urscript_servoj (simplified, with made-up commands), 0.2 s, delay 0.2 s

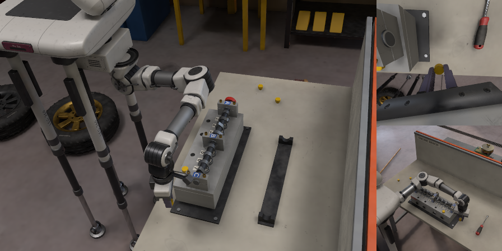R joints 6 105 91 90 75 89 68, 579 -432 964, 0 0 -100, 27 -96 0, 22. Torso joints 615. Base. Camera 1005 -1088 1997, -32 66 -68, 93 34 -11
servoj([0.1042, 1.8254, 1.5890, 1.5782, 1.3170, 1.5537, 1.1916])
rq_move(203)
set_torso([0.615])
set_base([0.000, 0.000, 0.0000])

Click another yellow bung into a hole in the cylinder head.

servoj([-0.0779, 1.9405, 1.4566, 1.6968, 1.1853, 1.6371, 1.2169])
rq_move(226)
